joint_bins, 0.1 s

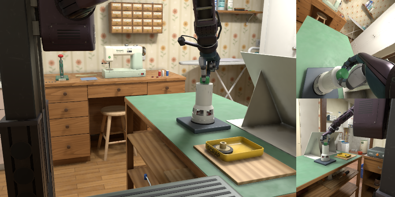R joints 114 33 -140 106 93 -14 11, 497 -68 177, 1 -1 -100, 55 84 0, 24, tips 13 20 104, 21 57 105, 6 57 105, -8 34 48, -18 34 43. Torso joints 767. Base. Camera 93 -977 334, 21 95 -23, 98 -21 0

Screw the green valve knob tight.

124 133 136 132 106 116 157 29 128 128 128 128 128 128 128 128 128 128 128 128 128 128 128 128 128 128 128
